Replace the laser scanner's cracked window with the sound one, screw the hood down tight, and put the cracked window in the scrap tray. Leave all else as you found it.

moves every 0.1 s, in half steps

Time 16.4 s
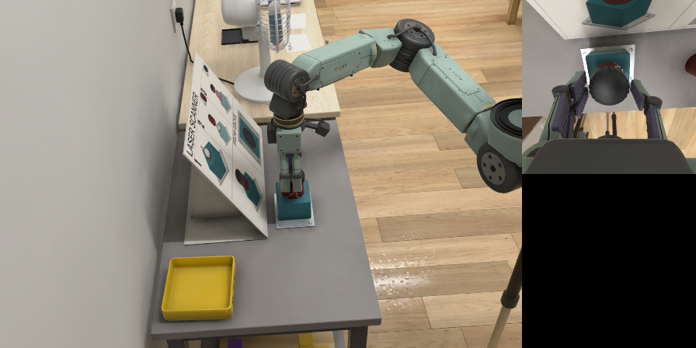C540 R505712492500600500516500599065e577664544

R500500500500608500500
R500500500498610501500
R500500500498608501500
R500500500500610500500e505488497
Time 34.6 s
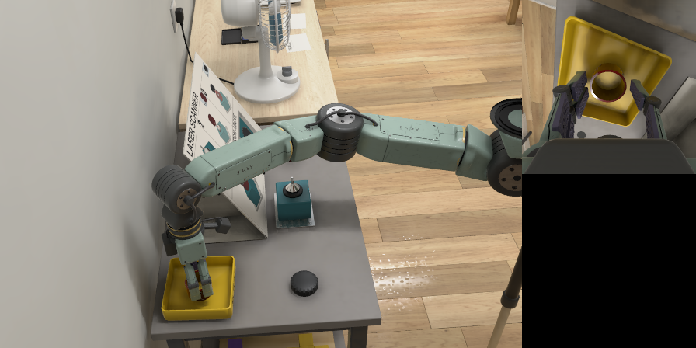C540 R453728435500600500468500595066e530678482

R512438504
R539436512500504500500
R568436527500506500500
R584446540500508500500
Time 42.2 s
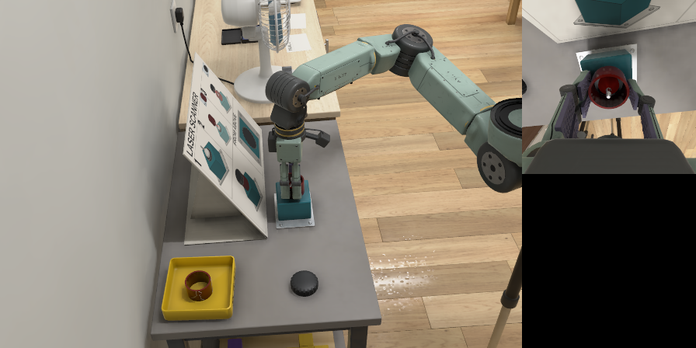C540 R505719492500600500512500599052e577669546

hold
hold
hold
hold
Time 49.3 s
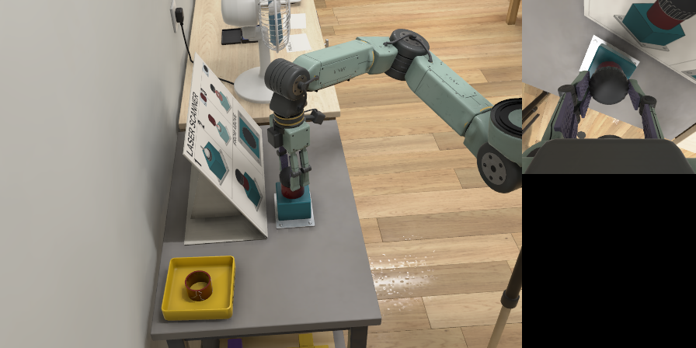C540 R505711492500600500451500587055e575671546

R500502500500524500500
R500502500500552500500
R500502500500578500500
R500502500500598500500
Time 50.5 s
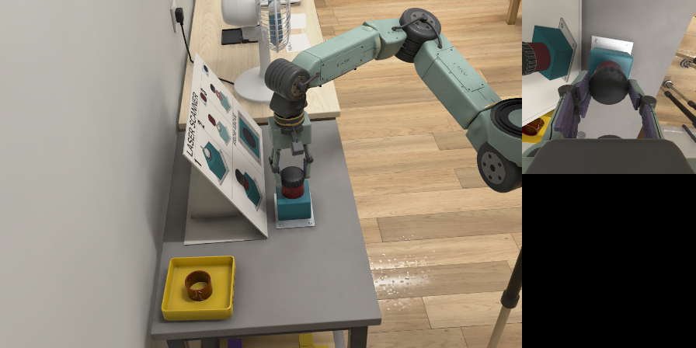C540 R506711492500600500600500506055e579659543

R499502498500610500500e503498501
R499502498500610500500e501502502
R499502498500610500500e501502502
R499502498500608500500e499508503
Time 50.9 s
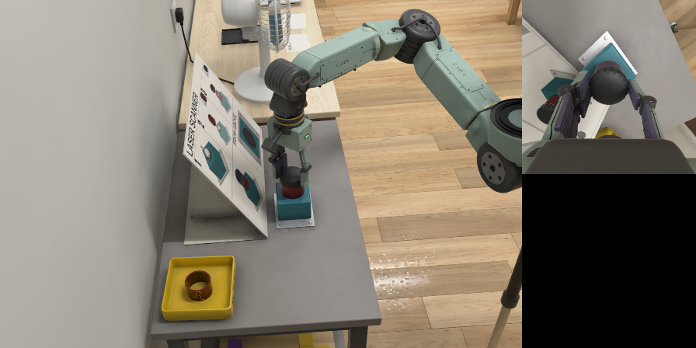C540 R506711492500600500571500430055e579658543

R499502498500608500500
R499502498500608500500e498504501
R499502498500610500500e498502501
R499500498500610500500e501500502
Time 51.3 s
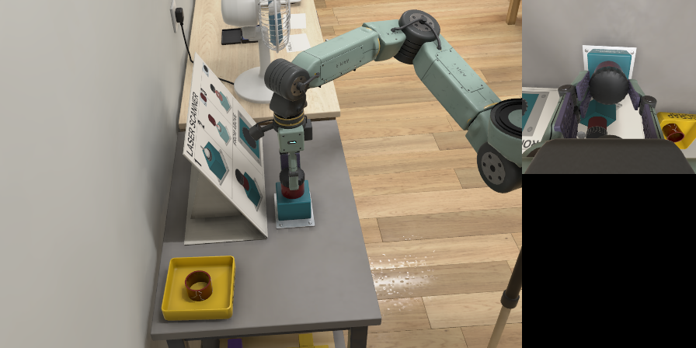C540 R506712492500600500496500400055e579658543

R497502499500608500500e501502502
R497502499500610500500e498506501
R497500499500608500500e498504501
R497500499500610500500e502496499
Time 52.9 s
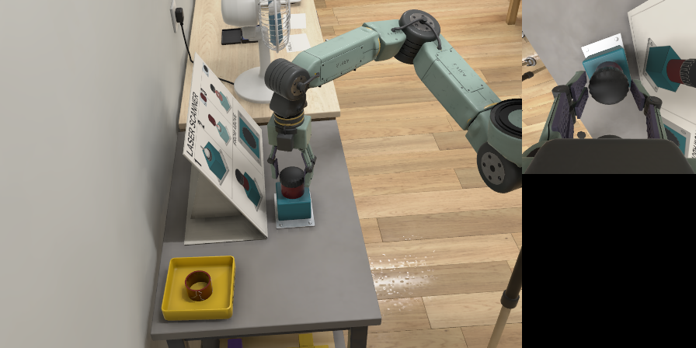C540 R505711492500600500402500521065e579660544

R500502500500394500500
R499502498500392500500
R499500498501390502500e487536506
R500500500501392502500
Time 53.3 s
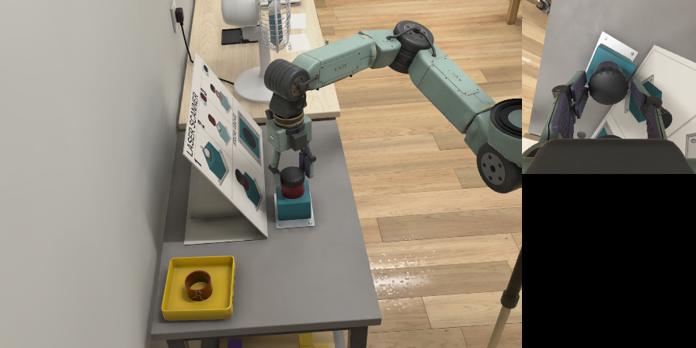C540 R505712492500600500418500443065e576667545

R501500502500390500500e500500500
R500500500502392499500
R500500500500392500500e499498498
R500502500500390500500e500500500
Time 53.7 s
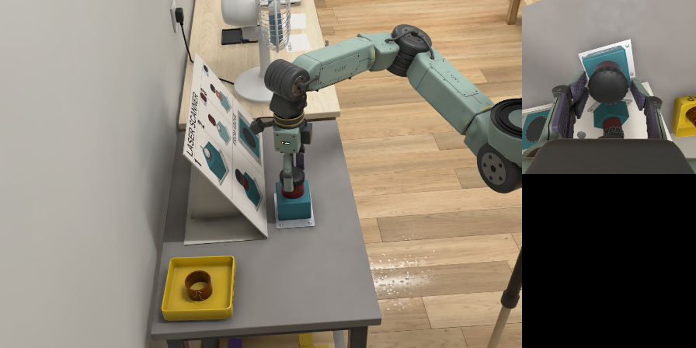C540 R505712492500600500487500401065e576668545

R501500502500390500500
R500500500500390500500e503496501
R498500501500392500500
R500498500500390500500e500500500
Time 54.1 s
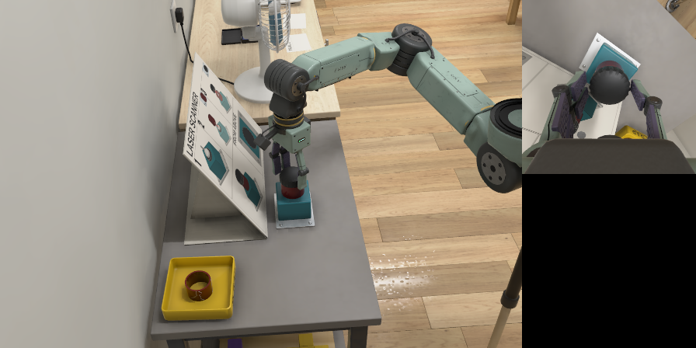C540 R505712492500600500565500424065e576668545

R499500498500390500500e504490499
R500500500500388500500
R502500499500392500500e501502502
R500502500500390500500e503496501
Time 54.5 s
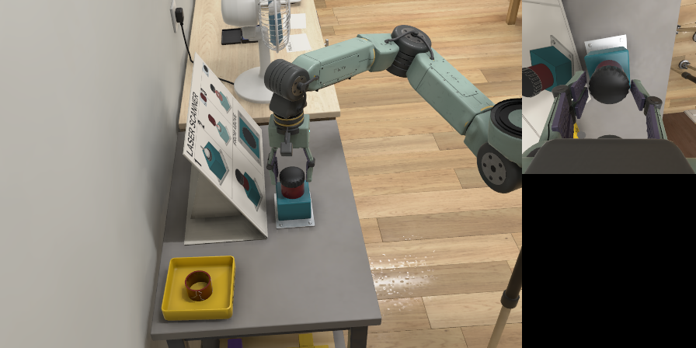C540 R505712492500600500600500497065e576668545

R500500500500390500500
R500500500500392500500e499498498
R498500501500392500500e502494499
R501498502500398500481
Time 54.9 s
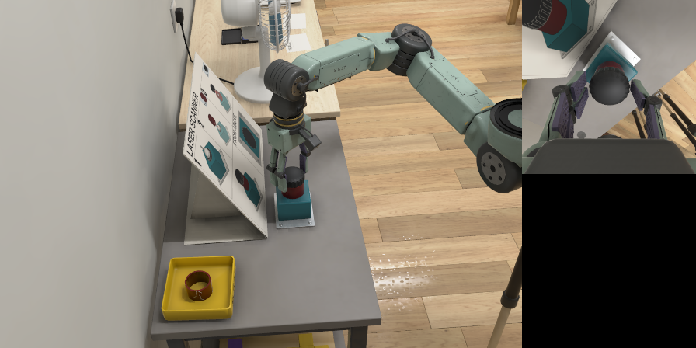C540 R505712492500600500569500573065e576668545

R500500500500444500500
R500500500500496500500
R500500500500552500500
R502500499500592500500
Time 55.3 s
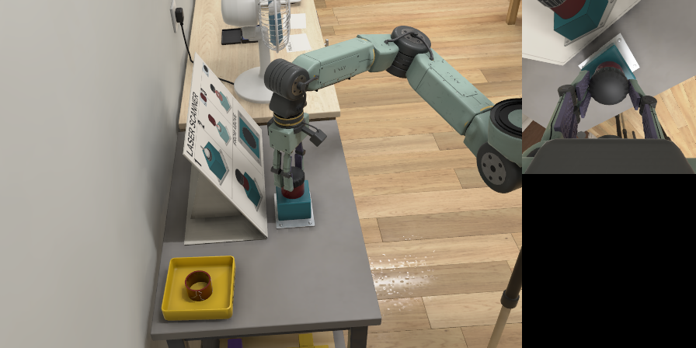C540 R505712492500600500563500577055e576669545

R501500497500606500500
R501500497500608500500
R501500497500608500500
R499500498500610500500
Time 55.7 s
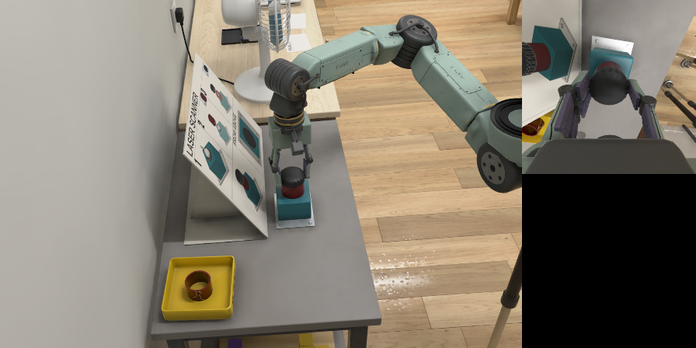C540 R505712492500600500600500506055e578662544

R499500498500608500500e506478494
R499500498500608500500e501492497
R499500498500608500500e497504499
R499500498500612500500e497502499
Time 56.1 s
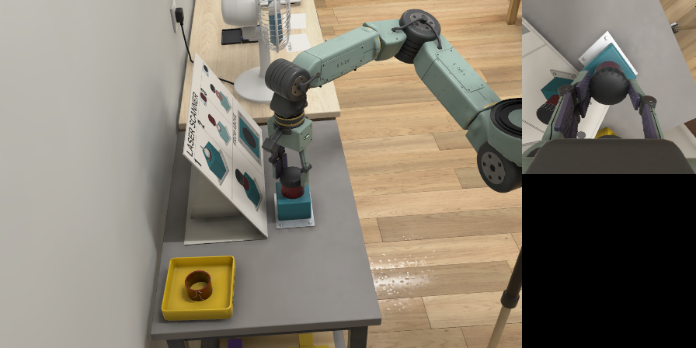C540 R506712492500600500572500430055e579659544

R499500498500608500500e501494497
R497500499500608500500e497502499
R497500499500610500500e498502501
R497500499500608500500e497508502
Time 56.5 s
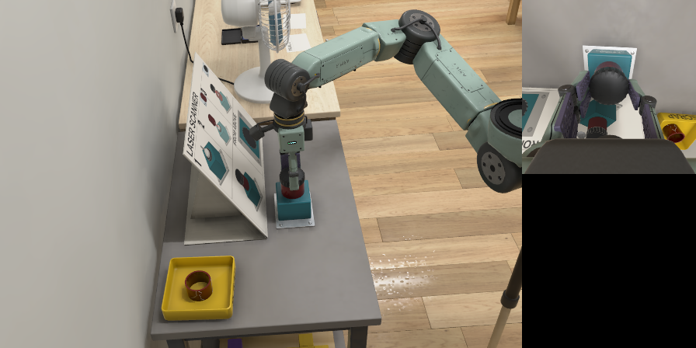C540 R506712492500600500496500400055e579659543

R497500499500608500500
R497500499500610500500e500502500
R497500499501608502500e501502502
R497500499501610502500e501500502
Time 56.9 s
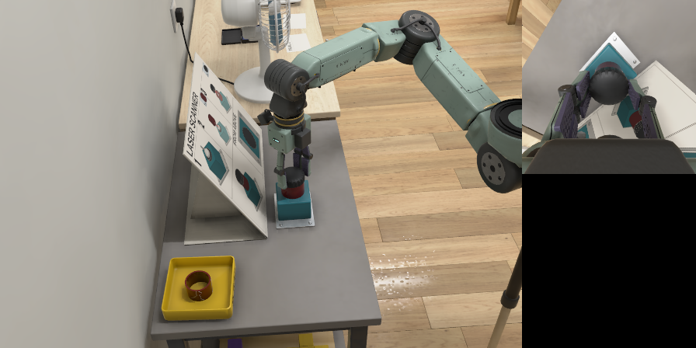C540 R506712492501600500424500435055e579659543

R498500501501610502500e500498500
R498500501500610500500e499506503
R498500501500610500500e498506501
R498500501500604500500
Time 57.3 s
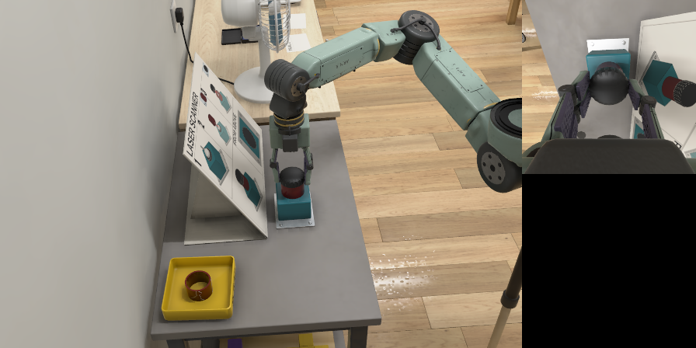C540 R505712492500600500401500513055e579659544

R498500501500564500500
R500500500500520500500
hold
hold
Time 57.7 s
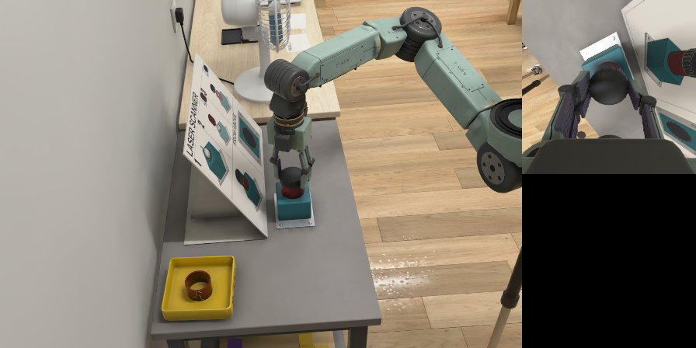C540 R505712492500600500409500541055e579657543

R500500500500494500510
R500500500500482500500
R500500500500446500500
R500500500500408500500
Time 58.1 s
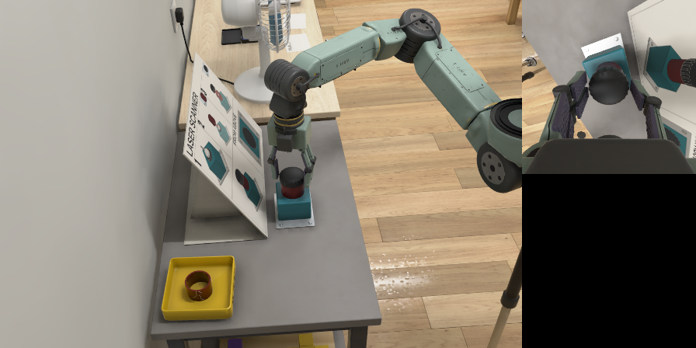C540 R505712492500600500402500521065e579659543

R500500500500394500500
R500502500500390500500
R500500500501392502500e488538508
R500500500500392500500
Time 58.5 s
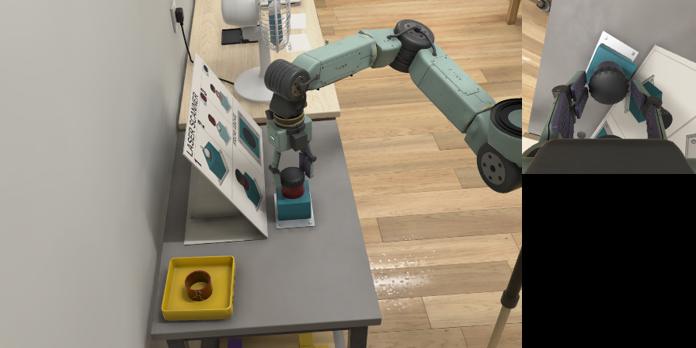C540 R505712492500600500418500443065e577667545

R500500500500392500500e497504499
R500500500500392500500
R500500500500392500500e497504499
R500502500500390500500e502492499
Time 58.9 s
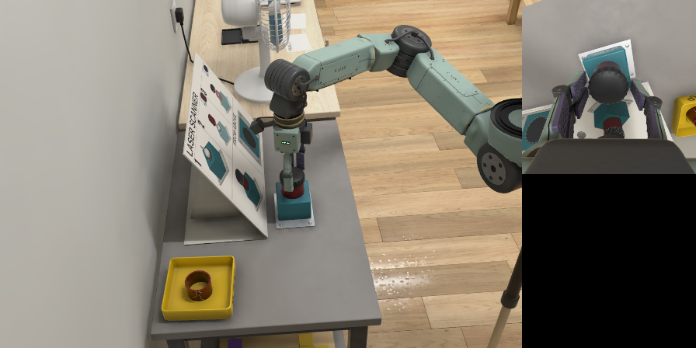C540 R505712492500600500486500401065e576669545

R500500500501388502500
R500498500500392500500e500500500
R500500500500392500500e502494499
R500500500500390500500
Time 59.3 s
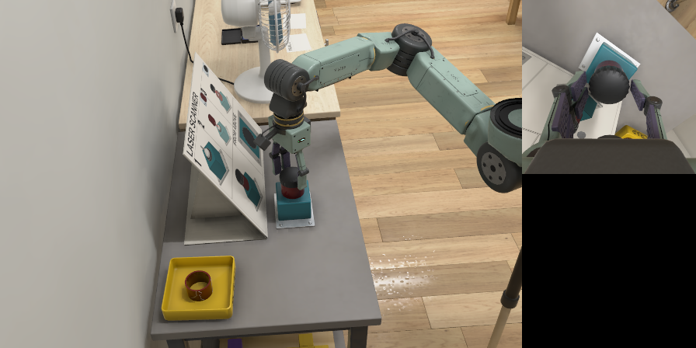C540 R505712492500600500565500424065e576668545

R500500500500390500500e503498501
R498500501500390500500
R500500500500390500500e497504499
R500502500500390500500e502492499
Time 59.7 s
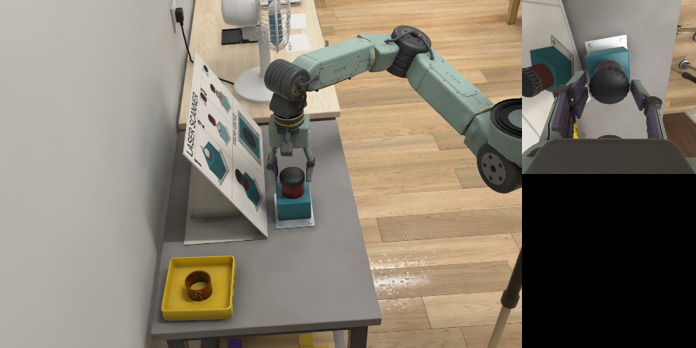C540 R505712492500600500600500497065e576669545

R500500500500392500500
R500498500500392500500e500500500
R500500500500390500500e504492499
R500500500500398500481
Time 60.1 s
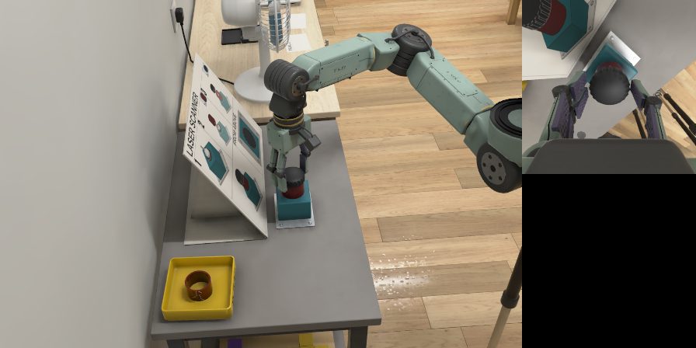C540 R505712492500600500570500572065e576668545

R500500500500442500500
R500500500500498500500
R500500500500550500500
R501500497500590500500
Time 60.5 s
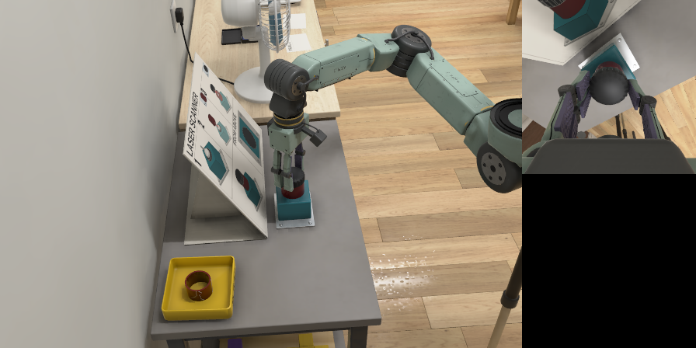C540 R505712492500600500563500578055e576668545

R502500499500608500500
R501500497500610500500
R499500498500612500500
R499500498500612500500
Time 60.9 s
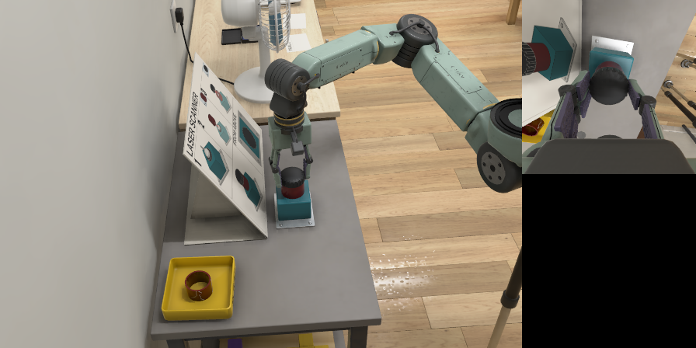C540 R505712492500600500600500506055e579661544

R499500498500610500500e503490498
R499500498500606500500
R499500498500608500500e498504501
R499500498500608500500
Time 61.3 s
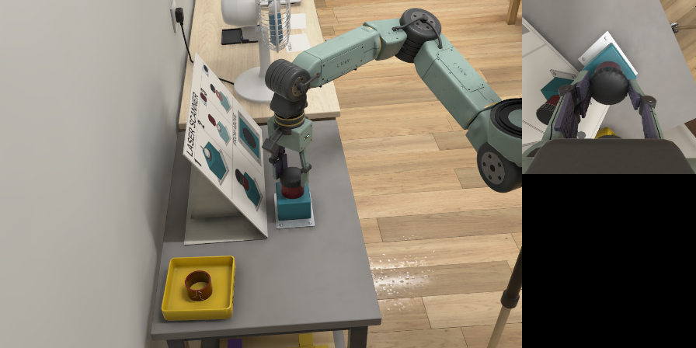C540 R506712492500600500572500430055e579659544

R499500498500608500500e496500498
R497500499500612500500e498504501
R497500499500610500500e496508501
R497500499500608500500e498504501
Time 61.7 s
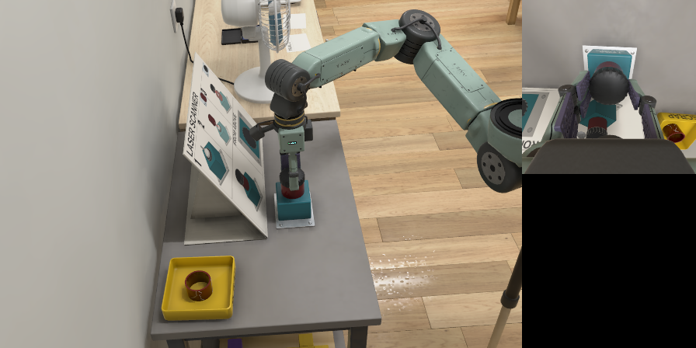C540 R506712492500600500496500400055e579659544

R497500499500608500500e502494499
R497500499500610500500e500500500
R497500499500610500500
R498500501500608500500e501502502
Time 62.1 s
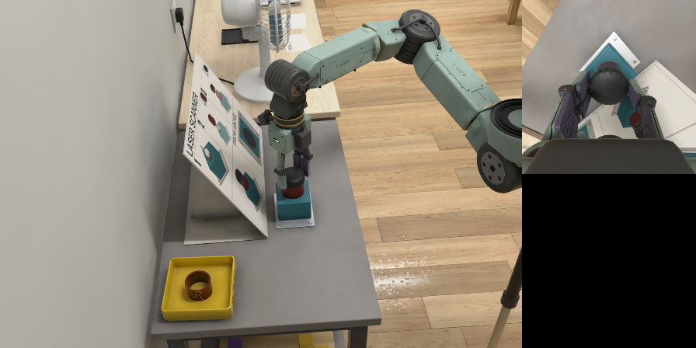C540 R506712492500600500423500436055e579658543

R498500501500610500500e499504503
R498500501500610500500e497510502
R498500501500608500500e500500500
R498500501500604500500
